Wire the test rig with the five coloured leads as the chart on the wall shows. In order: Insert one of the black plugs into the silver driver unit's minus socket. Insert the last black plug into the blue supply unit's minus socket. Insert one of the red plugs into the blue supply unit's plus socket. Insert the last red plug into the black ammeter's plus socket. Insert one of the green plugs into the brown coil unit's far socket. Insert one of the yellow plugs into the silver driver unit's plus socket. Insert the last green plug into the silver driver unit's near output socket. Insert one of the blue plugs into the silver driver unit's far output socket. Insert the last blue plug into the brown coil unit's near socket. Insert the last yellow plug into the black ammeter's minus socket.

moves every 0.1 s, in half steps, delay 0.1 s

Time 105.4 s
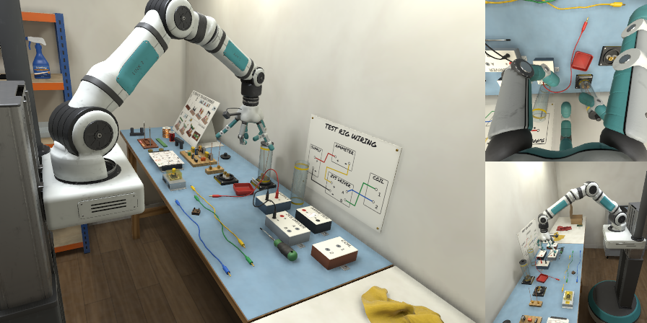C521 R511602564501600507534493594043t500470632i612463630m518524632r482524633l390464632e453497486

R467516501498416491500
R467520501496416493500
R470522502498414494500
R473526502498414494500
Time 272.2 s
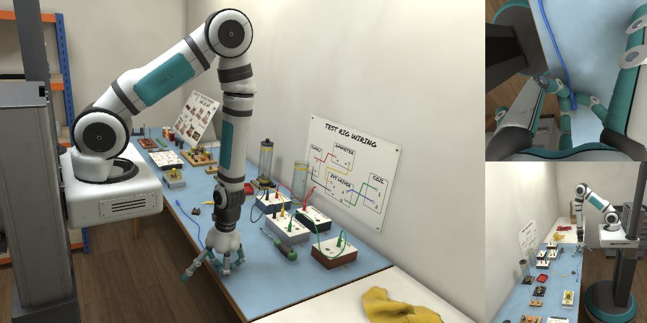C521 R494667458493600504581508442011t500496632i613463629m514518631r491510632l387463629e492503454

Rr504498500
Rr504498500
Rr504498500
hold
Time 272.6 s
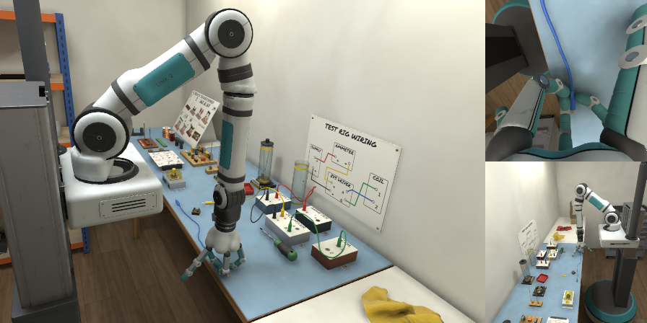C521 R494667458493600504581508442009t500496632i613463629m514518631r493507632l387463629e492503454

Rr504497501
Rr505497502
Rr505497502
Rt500502498m499500500r502500499
R498506501501500502500t500506495i495502504m497497498r504498496l503501502
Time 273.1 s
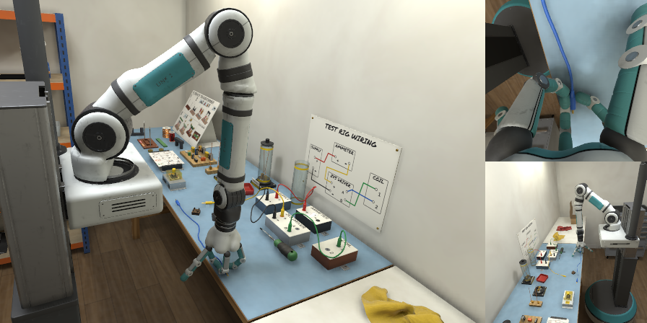C521 R494667458493600504581508442008t500495633i613463629m515518632r494505633l387463629e492503454

Rt500509492i494502505m495494496r505496493l506502505
Rt500509492i494502505m495494496r506495494l506502505
R497502500i494502505l506502505
R497496500i494502505l506502505
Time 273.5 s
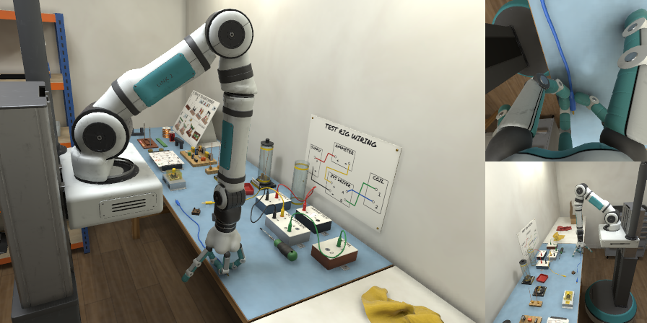C521 R494668458493600504581508442006t500497631i608465633m513516630r493505631l392465633e492504454

R498490501i494502505m496496498l506502505
R498484501i494502504l506502504
R497478500i494502504l506502504
R497472497i494502504l506502504
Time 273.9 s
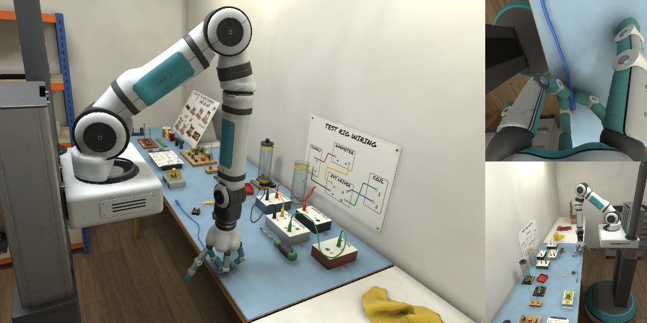C521 R494666459493600505581508442006t500497631i602467638m513516631r493505631l399467639e490502454

R497470497i493502504l506502504
R499480498i493502504
hold
Ri495502502l501501500
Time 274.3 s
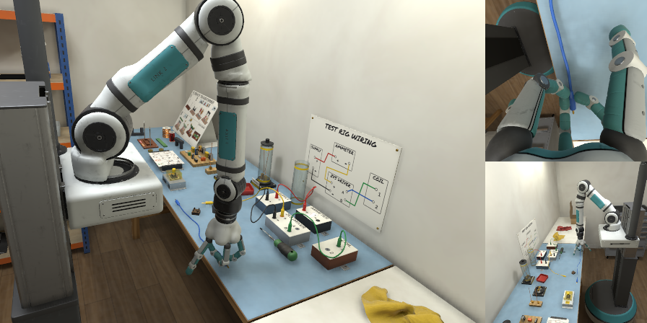C521 R494660459493600505581509442006t500497631i594469643m513516631r493505631l405469643e486497453

hold
R500496497t500509492i498501501m495495496r508494494
R508484485t500512489m493493494r509492491l502501501
R517466470503500500500m493492494r509491491l504501502
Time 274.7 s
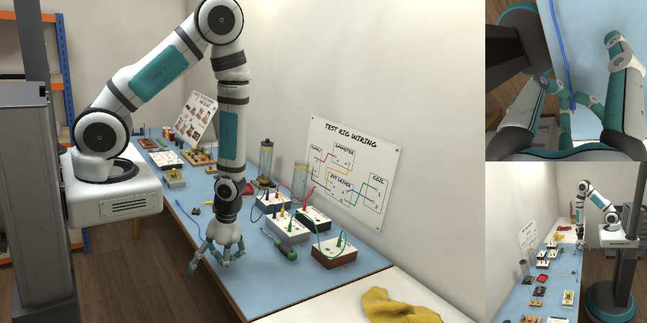C521 R494660459493600505581509442005t500497631i589471645m513516631r493505631l407470643e486497453

R530448454507502502500
R539434441511504504500t500512489r510491491
R545428439514506507500m493493494
R548426445514506507500
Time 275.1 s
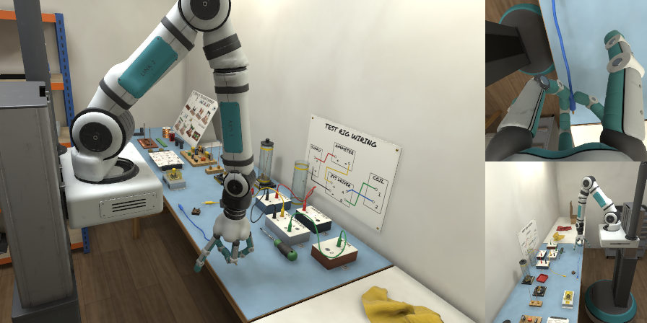C521 R501650450492599510580513442005t500497631i589471645m513515630r493505631l410471645e479489442

R552424456515506508500
R557422468518506509500
R562424490518508509500
R562428516518508509500
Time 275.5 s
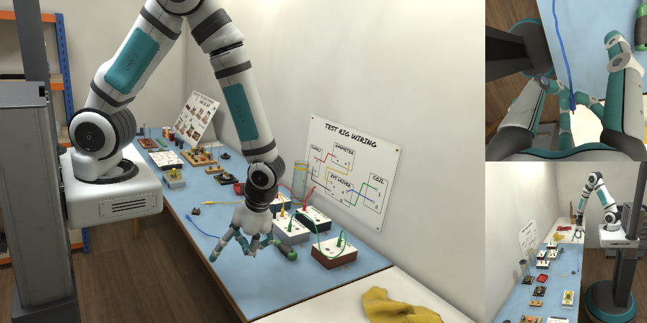C521 R512633440486596523576525440004t500498631i589471645m513515630r493505631l411471645e470484433

R558442545519506510500
R552456569522508510500
R545470585523508512500
R540476592523508512500
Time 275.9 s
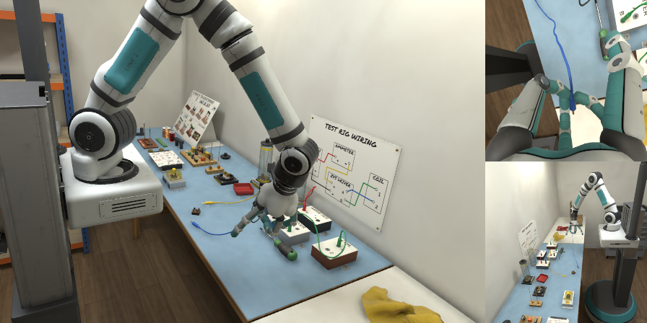C521 R525619449481591537570539440004t500498631i589471645m513515630r493505631l411471645e472485434

R536480593522508510500
R536482593523508512500
R536486593523508512500
R539490593523508512500
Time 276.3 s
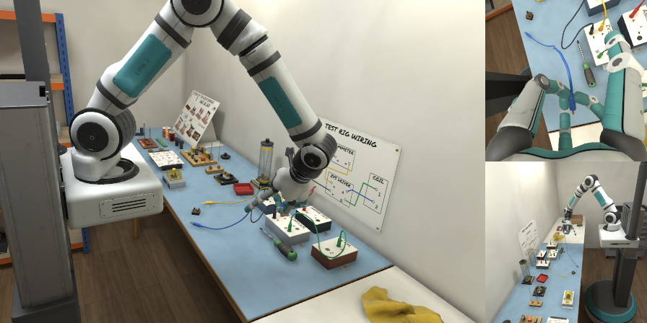C521 R534614470475581552563555444004t500498631i589471645m513515630r493505631l411471645e479490438

R541496593520508512500
R543502592520506512500
R544508591520506512500
R546518587519506510500
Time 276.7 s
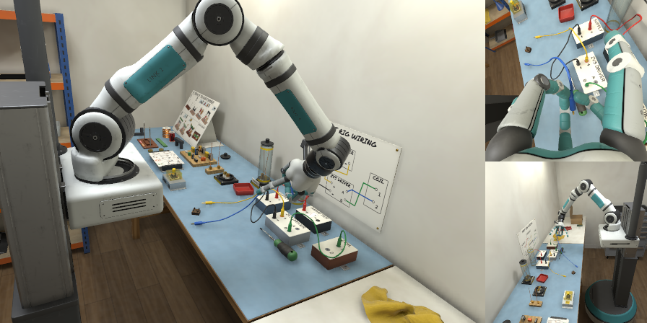C521 R543613491471570565554568451004t500498631i589471645m513515630r493505631l411471645e488498444

R545538579516506510500
R539558569516506510500
R527580551515506508500
R516596528512506508500
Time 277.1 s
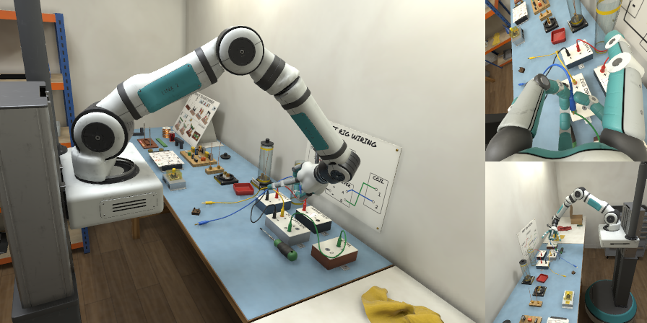C521 R553620509467558574546579459004t500498631i589471645m513515630r493505631l411471645e500514451

R505594512509504505500
R498584501
R499562498
R497538500t500512488
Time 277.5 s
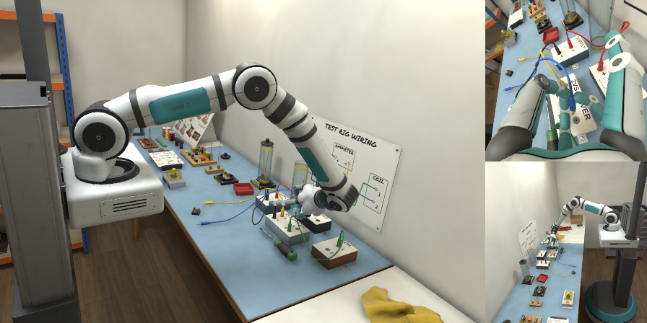C521 R556639513466552579542583463004t500498632i589471645m513515630r493505631l411471645e508532452

R496518498
hold
hold
hold
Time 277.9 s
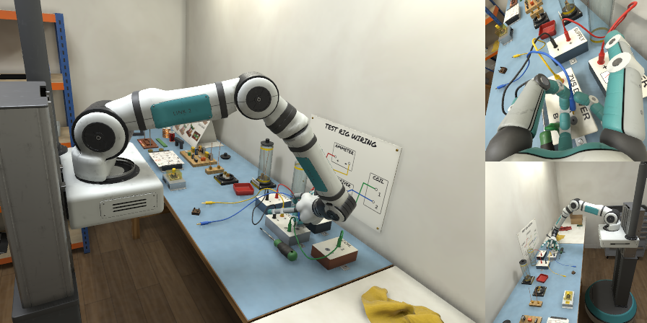C521 R556645513467552579542583463004t500498631i589471645m513515630r493505631l411471645e509536453

R499506490498504507500
R500514482496506511500
R500516484498506507500
R496514493
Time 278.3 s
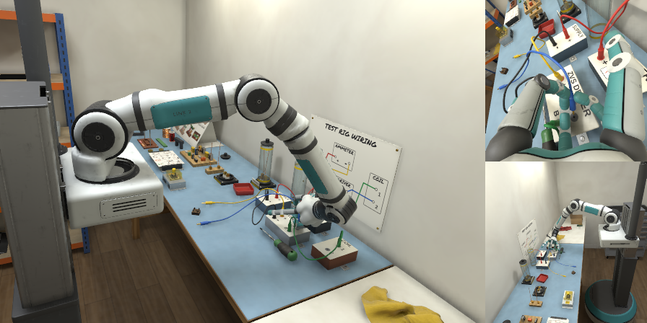C521 R556646511466552579537584461004t500498632i589471645m513515630r493505631l411471645e510538452

R494510499500500500500
R494506499499498498500
R498500494494494492500
R500496487488492486500
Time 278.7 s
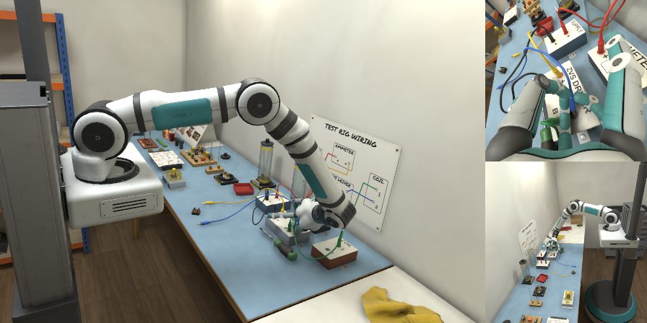C521 R556649510467552579537584460004t500498632i589471645m513515630r493505631l411471645e510539451

R498494486486492483500
R497496487483490483500
R497498487479490481500
R497498490478492480500m492494494r510490490
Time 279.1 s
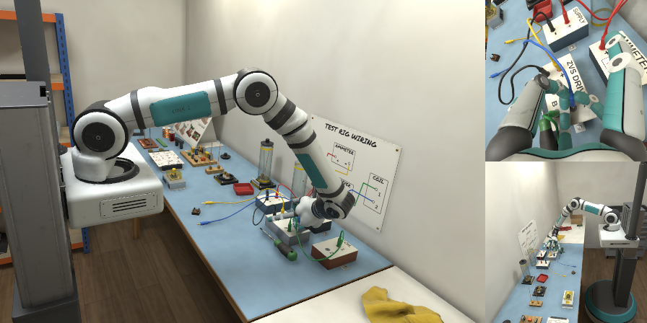C521 R555649508468564570549575455004t500498631i589471645m514514630r493505631l411471645e508533453

R497500490476494481500
R497500490477494482500
R498500491487496490500
R499502496
